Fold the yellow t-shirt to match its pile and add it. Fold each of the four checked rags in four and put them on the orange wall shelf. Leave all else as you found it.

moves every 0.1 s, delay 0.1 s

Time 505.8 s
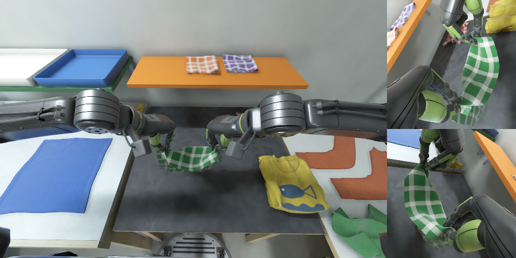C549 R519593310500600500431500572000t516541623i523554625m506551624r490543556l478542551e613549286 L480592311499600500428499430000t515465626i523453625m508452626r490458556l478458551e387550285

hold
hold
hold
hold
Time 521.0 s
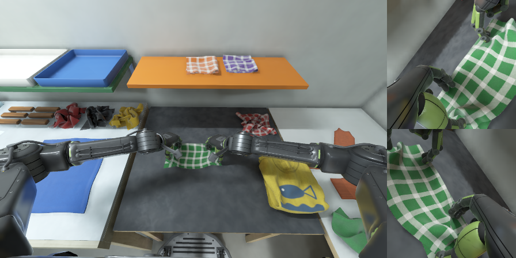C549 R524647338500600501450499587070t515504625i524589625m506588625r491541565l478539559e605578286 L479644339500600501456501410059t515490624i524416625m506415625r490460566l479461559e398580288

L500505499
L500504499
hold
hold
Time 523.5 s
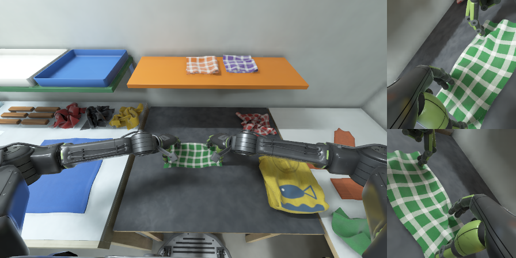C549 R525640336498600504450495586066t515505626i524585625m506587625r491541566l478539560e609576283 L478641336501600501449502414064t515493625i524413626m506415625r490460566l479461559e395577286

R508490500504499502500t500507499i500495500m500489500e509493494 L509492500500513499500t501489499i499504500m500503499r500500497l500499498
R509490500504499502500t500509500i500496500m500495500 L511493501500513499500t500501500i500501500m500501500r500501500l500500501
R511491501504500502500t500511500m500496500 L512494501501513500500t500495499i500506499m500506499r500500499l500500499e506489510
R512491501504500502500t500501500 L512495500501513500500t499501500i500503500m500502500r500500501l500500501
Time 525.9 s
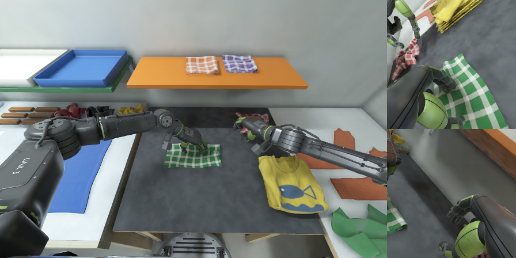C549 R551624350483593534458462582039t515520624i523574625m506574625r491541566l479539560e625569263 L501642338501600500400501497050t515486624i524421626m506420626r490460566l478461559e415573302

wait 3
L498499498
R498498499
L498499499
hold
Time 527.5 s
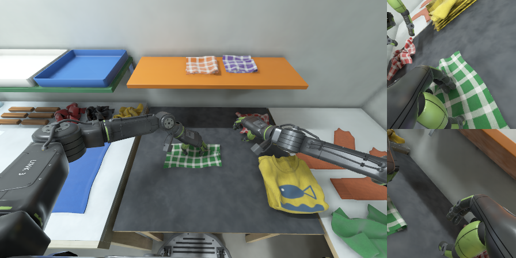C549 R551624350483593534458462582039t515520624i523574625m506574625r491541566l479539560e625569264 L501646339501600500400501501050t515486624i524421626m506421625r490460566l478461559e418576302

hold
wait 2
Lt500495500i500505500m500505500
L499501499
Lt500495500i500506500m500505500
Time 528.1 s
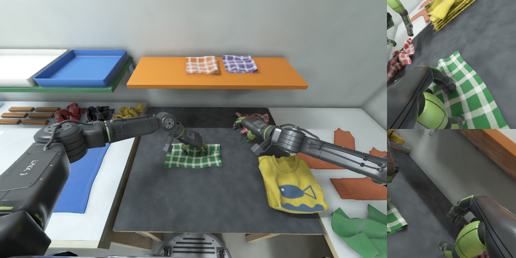C549 R551624350483593534458462582039t515520624i523574625m506574625r491541566l479539560e625569264 L501647339501600500400501501044t515483624i524424626m506424625r490460566l478461559e418576302

L499501499t500496500i500506500m500505500
Lt500496500i500506500m500505500
Lt500496500i500506500m500505500
Lt500496500i500506500m500505500
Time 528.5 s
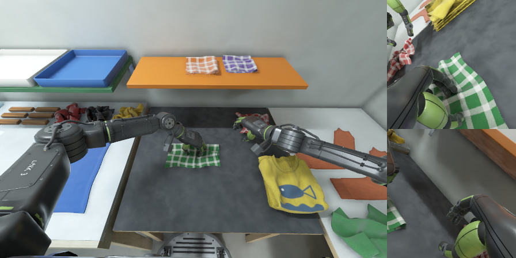C549 R551624350483593534458462582039t515520624i523574625m506574625r491541566l479539560e625569264 L502646339501600500400501501034t515479624i524430626m506430625r490460566l478461559e418576302

Lt500496500i500506500m500505500
Lt500495500i500507500m500505500
Lt500495500i500507500m500505500
Lt500495500i500507500m500505500
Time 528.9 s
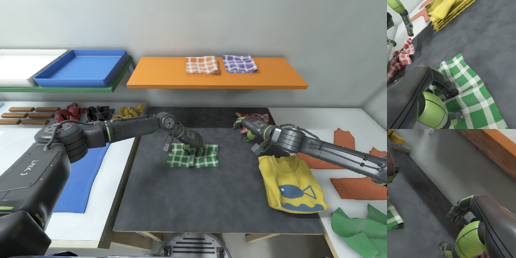C549 R551624350483593534458462582039t515520624i523574625m506574625r491541566l479539560e625569264 L502646339501600500400501501023t515475625i524438626m506436625r490460566l478461559e418576302

Lt500495500i500507500m500505500
Lt500495500i500507499m500505500
Lt500494500i500508499m500505500
Lt500494500i500507500m500505500
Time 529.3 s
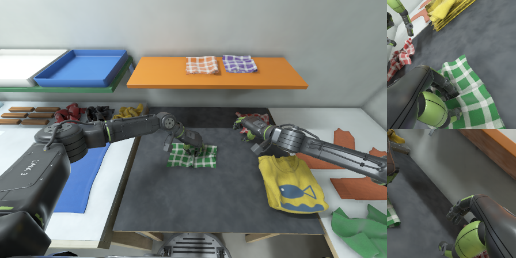C549 R551624350483593534458462582039t515520624i523574625m506574625r491541566l479539560e625569264 L502646339501600500400501501008t515469625i524447626m506443625r490460566l478461559e418576302

Lt500494500i500505500m500505500
Lt500493500i500506499m500505500
Lt500493500m500505500
Lt500496499m500505500
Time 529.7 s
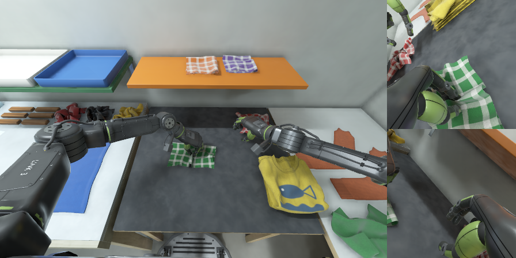C549 R551624350483593534458462582039t515520624i523574625m506574625r491541566l479539560e625569264 L502646339501600500400501501001t515466626i525451625m506447626r490460566l478461559e418576302

Lt500497499m500506499
Lt501489497i498505498m500504498
Lt501480494i496508497m500506496r500500497l501500498
Lt502473490i495511495m499509494
Lt502473490i495512495r500500497l501499497
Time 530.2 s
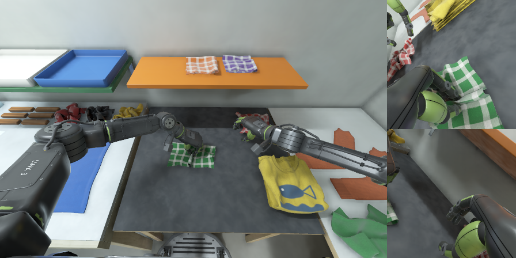C549 R551624350483593534458462582039t515520624i523574625m506574625r491541566l479539560e625569264 L502646339500600500400500501000t515465625i524451625m507449626r490460564l479461558e418576302

Lr500500497
Ll501500498
Lr500500497l500500498
Lr500500497l500500498
Ll500500498
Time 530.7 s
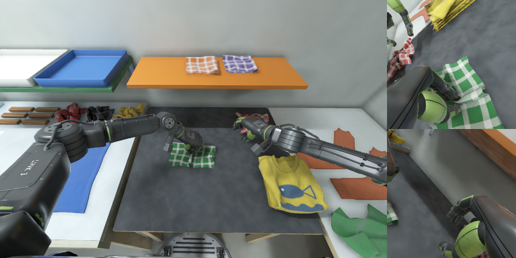C549 R551624350483593534458462582039t515520624i523574625m506574625r491541566l479539560e625569264 L502646339500600500400500501000t514465625i524451625m506449626r490460560l479460555e418576302

Lr500499497l500499498
Ll500499498
Ll500499498
Lr500499499
Ll500499499
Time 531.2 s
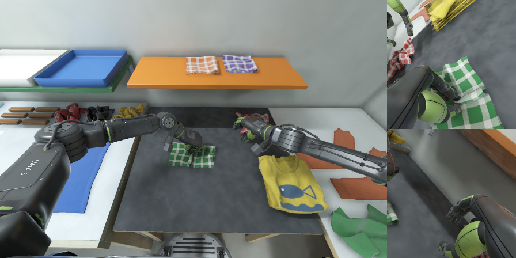C549 R551624350483593534458462582039t515520624i523574625m506574625r491541566l479539560e625569264 L502646339500600500400500501000t514465625i524451625m506449626r490458556l478458551e418576302

Lr500499499
Lr499499499
Lr499499499
hold
Lr500499500
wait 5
L499499499
L499495499
L499490499
L499485499
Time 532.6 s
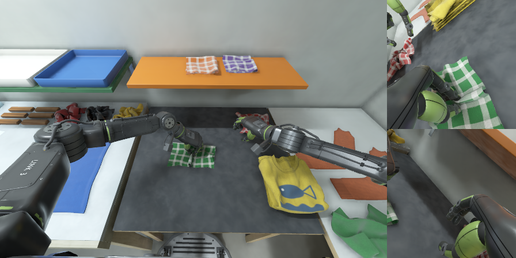C549 R551624350483593534458462582039t515520624i523574625m506574625r491541566l479539560e625569264 L501645339500600499400500501000t514465625i524451625m506449626r490457556l478458551e417575302

L499484499
L499484499
L498484499e497490502
L498485499e497489502
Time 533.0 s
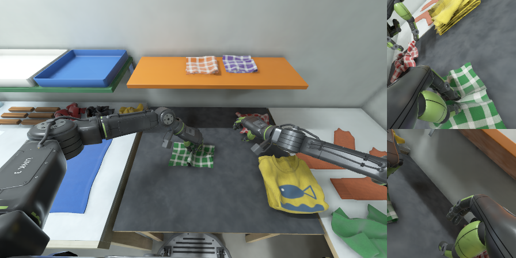C549 R551624350483593534458462582039t515520624i523574625m506574625r491541566l479539560e625569264 L501639339501600500400501501000t514465625i524451625m506449626r490457556l478458551e416571302

L499485499
L499485499
L499487499
L499491499
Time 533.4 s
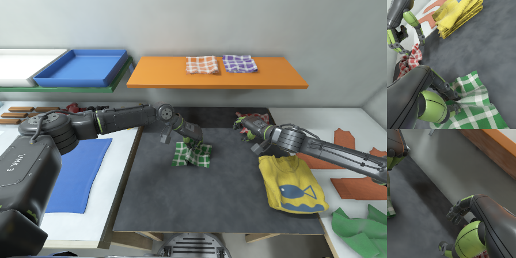C549 R551624350483593534458462582039t515520624i523574625m506574625r491541566l479539560e625569264 L501633339501600500400501501000t514465625i524451625m506449626r490457556l478458551e415568303

L499495499
hold
hold
L498491499500498499500
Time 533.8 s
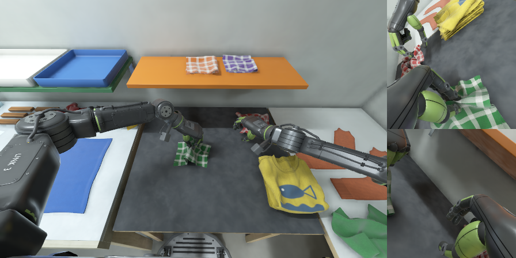C549 R551624350483593534458462582039t515520624i523574625m506574625r491541566l479539560e625569264 L501631338501600500400501501000t514465625i524451625m506449626r490457556l478458551e414567303

L496483499501496499500
L494473499501495499500
L493468498500494498500
L492465499500493498500e488481497
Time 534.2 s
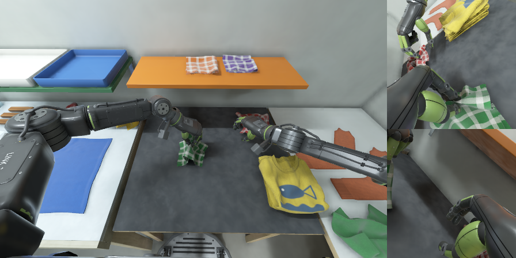C549 R551624350483593534458462582039t515520624i523574625m506574625r491541566l479539560e625569263 L500623339502600501400502495000t514465625i524451625m506449626r490457556l478458551e410562302

L492466499500492498500e486480495
L492468499500491498500e488482495
L491469499500489498500
L491471499500488499500
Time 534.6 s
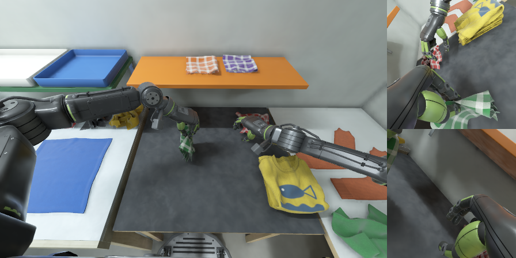C549 R551624350483593534458462582039t515520624i523574625m506574625r491541566l479539560e625569264 L496607338505600501402505480000t514465625i524451625m506449626r490457556l478458551e404554299

L491472499501487499500
L490473499501486499500
L489473500501486499500
L489474500500487499500
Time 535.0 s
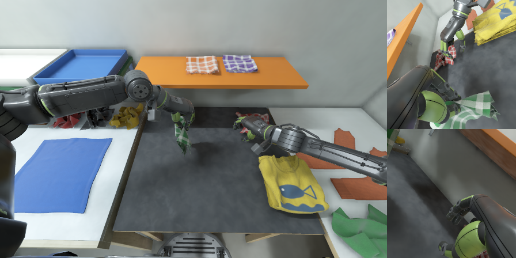C549 R551624350483593534458462582039t515520624i523574625m506574625r491541566l479539560e625569264 L493597338506600503407507463000t514465625i524451625m506449626r490457556l478458551e399547296

L489474500500487499500
L489474500501486499500e491482491
L490474499501486499500
L490475499501486499500
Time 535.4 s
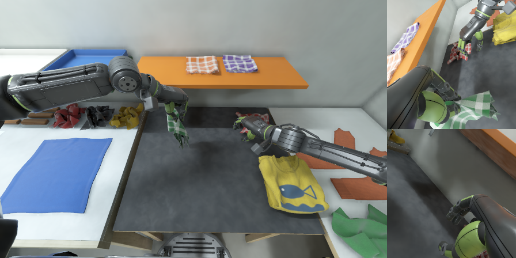C549 R551624350483593534458462582039t515520624i523574625m506574625r491541566l479539560e625569264 L488586339507600506417509445000t513465625i524451625m506449626r490457556l478458551e395540292

L490475500500486499500
L490474501500486499500
L489473501500487500500
L490473502500487500500
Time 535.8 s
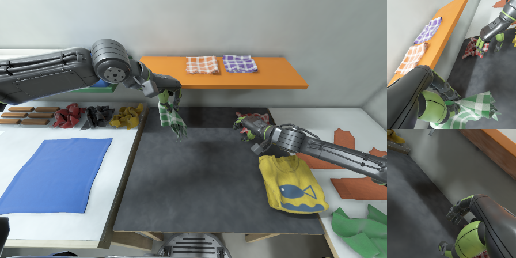C549 R551624350483593534458462582039t515520624i523574625m506574625r491541566l479539560e625569264 L483575340507599507432510427000t513465625i524451625m506449626r490457556l478458551e393535289

L490473503500486500500
L490473504500486501500
L490473505500486501500
L491474506500487500500e505483498
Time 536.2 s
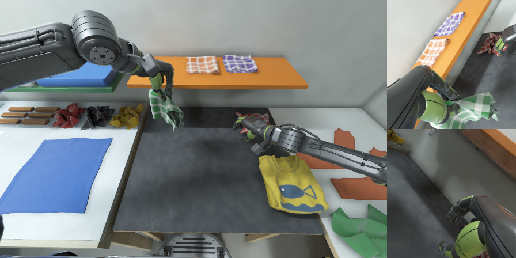C549 R551624350483593534458462582039t515520624i523574625m506574625r491541566l479539560e625569264 L480565342505599508446510416000t513465625i524451625m506448626r490457556l478458551e394529288

L491475507501487500500
L490475508501486500500
L491476509500486500500
L491476512499487501500
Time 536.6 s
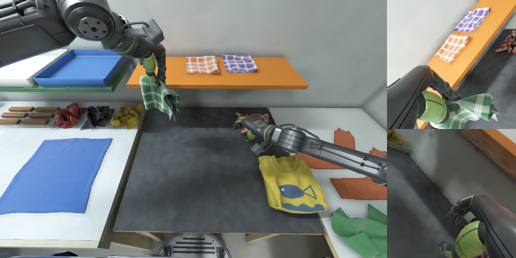C549 R551624350483593534458462582039t515520624i523574625m506574625r491541566l479539560e625569264 L475553346504599510467510406000t513465625i523451625m506448626r490457556l478458551e396523287

L491475515500488501500
L491475520500489500500
L491477525500489500500
L491481529499489501500e520488508
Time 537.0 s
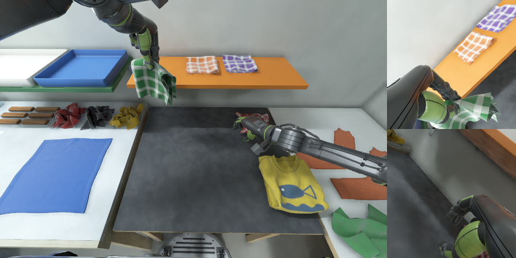C549 R551624350483593534458462582039t515520624i523574625m506574625r491541566l479539560e625569264 L472543355502600509484509402000t513465625i523451625m506448626r490457556l478458551e402518290

L493486530499490501500e521490509
L495491530499493500500e520496511
L496496531e519501512
L497498532499499500500
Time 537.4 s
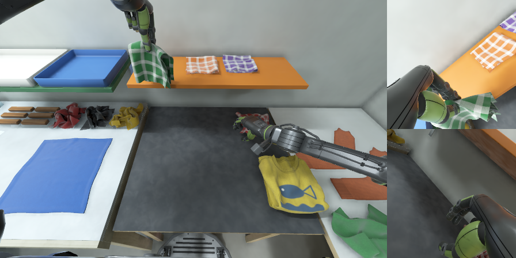C549 R551624350483593534458462582039t515520624i523574625m506574625r491541566l479539560e625569264 L469539367500600507494507400000t512465625i523451625m506448626r490457556l478458551e411515294

L497499532499499500500
L498499527
L499499519
L499498509500500500500
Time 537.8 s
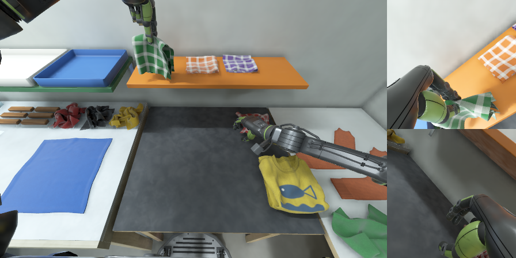C549 R551624350483593534458462582039t515520624i523574625m506574625r491541566l479539560e625569263 L469539380500600505495505400000t512465625i523451625m506448626r490457556l478458551e419516298

hold
hold
hold
L499499499501499500500
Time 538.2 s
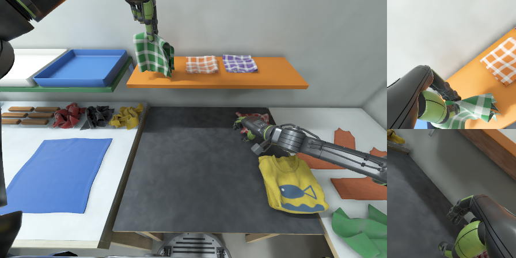C549 R551624350483593534458462582039t515520624i523574625m506574625r491541566l479539560e625569263 L469539382500600505495505400000t512465625i523451625m506448626r490457556l478458551e420516299

L499499499
hold
hold
hold
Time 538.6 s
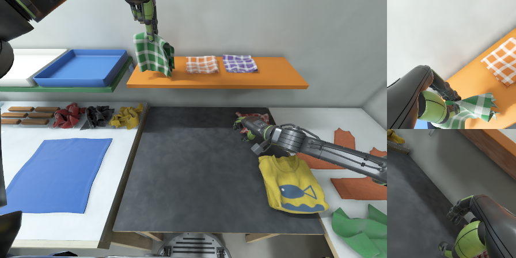C549 R551624350483593534458462582039t515520624i523574625m506574625r491541566l479539560e625569263 L469539382500600505495505400000t512465625i523451625m506448626r490457556l478458551e420516299

hold
hold
hold
hold
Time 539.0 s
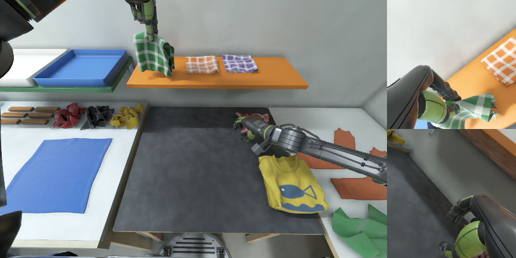C549 R551624350483593534458462582039t515520624i523574625m506574625r491541566l479539560e625569263 L469539382500600505495505400000t512465625i523451625m506448626r490457556l478458551e420516299

hold
hold
hold
hold
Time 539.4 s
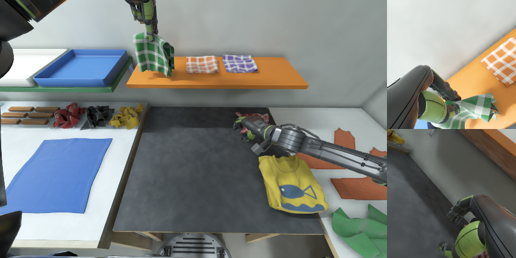C549 R551624350483593534458462582039t515520624i523574625m506574625r491541566l479539560e625569263 L469539382500600505495505400000t512465625i523451625m506448626r490457556l478458551e420516299

hold
hold
L499502499500499500500
L498506499500498500500
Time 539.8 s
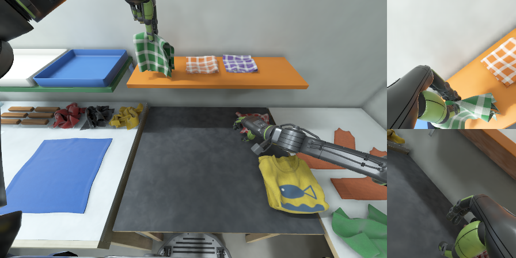C549 R551624350483593534458462582039t515520624i523574625m506574625r491541566l479539560e625569263 L469539382500600505495505400000t512465625i523451625m506448626r490457556l478458551e420516299

L498510499501497500500
L498512500502495500500
L497511501502495500500
L497509503502497500500
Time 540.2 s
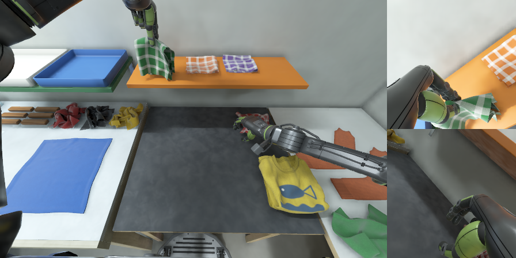C549 R551624350483593534458462582039t515520624i523574625m506574625r491541566l479539560e625569263 L469544382500600507501507400000t512465625i523451625m506448626r490457556l478458551e419518299

L497508507502498500500
L498508510502498500500e506502503
L499507512502497500500
L498506512503497500500
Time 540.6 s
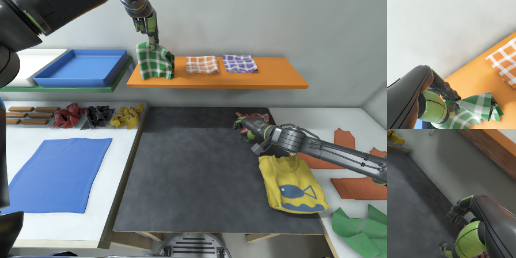C549 R551624350483593534458462582039t515520624i523574625m506574625r491541566l479539560e625569263 L468548387499599510505510401000t512465625i523451625m506448626r490457556l478458551e420519300

L499507511503498500500
L499507510503499500500
L499508510503499500500
L499508510503499500500
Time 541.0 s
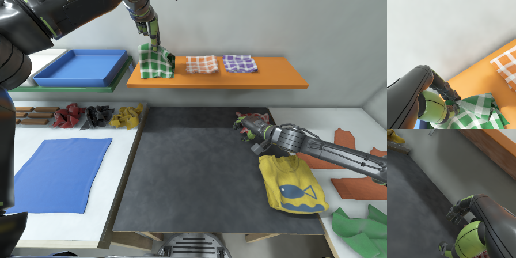C549 R551624350483593534458462582039t515520624i523574625m506574625r491541566l479539560e625569263 L468551392499599514508514401000t512465625i523451625m506448626r490457556l478458551e422522302

L499508509504500500500
L499508509504500501500
L499508509504500501500
L500507509503500500500
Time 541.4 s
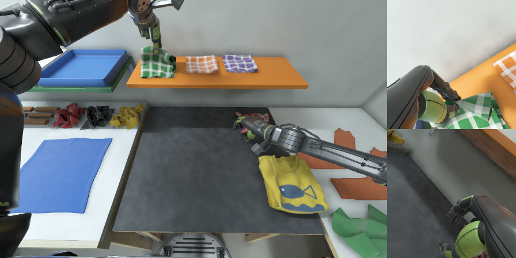C549 R551624350483593534458462582039t515520624i523574625m506574625r491541566l479539560e625569263 L468555397498598518508518402000t512465625i523451625m506448626r490457556l478458551e424524304

L499508509503499500500
L499508510504499500500
L499508510504499500500
L499508509504500500500
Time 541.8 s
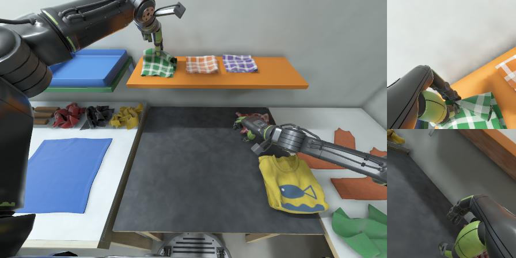C549 R551624350483593534458462582039t515520624i523574625m506574625r491541566l479539560e625569263 L468558402498597523508523403000t512465625i523451625m506448626r490457556l478458551e425527305

L499509509505500500500
L498510509506500500500
L499510509506500501500
L499509509506500501500
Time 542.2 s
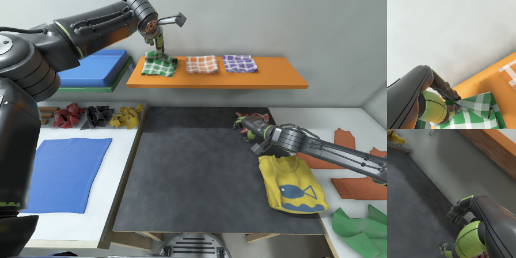C549 R551624350483593534458462582039t515520624i523574625m506574625r491541566l479539560e625569263 L468564407497595531508531405000t512465625i523451625m506448626r490457556l478458551e426531306

L499507508507500500500
L498506507508500500500e500503501
L498504505509500501500e499503501
L499501504510500501500
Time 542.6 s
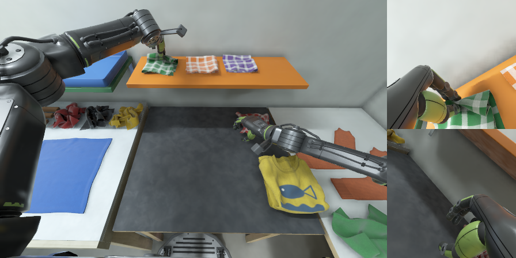C549 R551624350483593534458462582039t515520624i523574625m506574625r491541566l479539560e625569263 L468566411496591541508541409000t512465625i523451625m506448626r490457556l478458551e426533306

L499502503509500501500
L500501501507500500500
hold
L499499499501500500500
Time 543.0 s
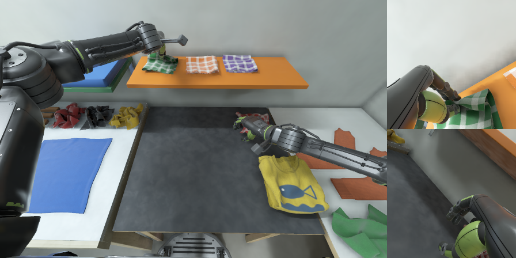C549 R551624350483593534458462582039t515520624i523574625m506574625r491541566l479539560e625569263 L468567413496587550508550414000t512465625i523451625m506448626r490457556l478458551e424535307

hold
hold
L499496501502499500500
L499494503504497500500
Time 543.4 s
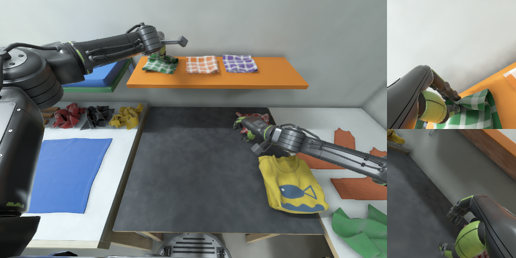C549 R551624350483593534458462582039t515520624i523574625m506574625r491541566l479539560e625569263 L468566414495586551509552415000t512465625i523451625m506448626r490457556l478458551e424535307

L500495504505497501500
L500497505506498501500
L499498506506498501500
L499499506506498501500
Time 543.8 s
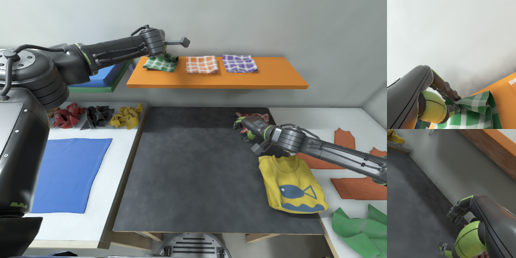C549 R551624350483593534458462582039t515520624i523574625m506574625r491541566l479539560e625569263 L468565416492582557511558419000t512465625i523451625m506448626r490457556l478458551e427536308

L499499503
hold
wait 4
L499498498t504482494i499506498m500506496r500501502l500501501
L499496497t503495497i501492501m500496498r500502506l501502505
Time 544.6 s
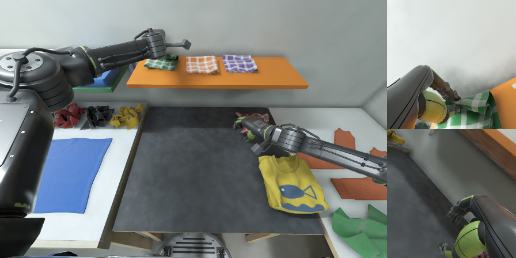C549 R551624350483593534458462582039t515520624i523574625m506574625r491541566l479539560e625569263 L468565417491580559511560421000t512464625i524451625m506447626r490457556l478458551e428537308

L499494497t503505499i501487500m500489499
L499491496499501499500t502507500i501485500m500489500r500501507
L499487494498502499500t501509501i499491498m500491501r500501505l500500502
L498483490498503500500t500504500i499494499m500497500r500501503e494487496
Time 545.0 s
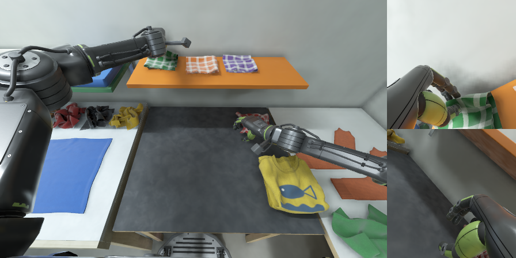C549 R551624350483593534458462582039t515520624i523574625m506574625r491541566l479539560e625569263 L468563417492581559511559420016t515469624i525439626m506437625r490459564l479460556e426535307

L498481487498504500500i499498500r500500502l500500502
L499483483497505499500m500501500
L499487482496505499500l500500502
L499492488497503500500
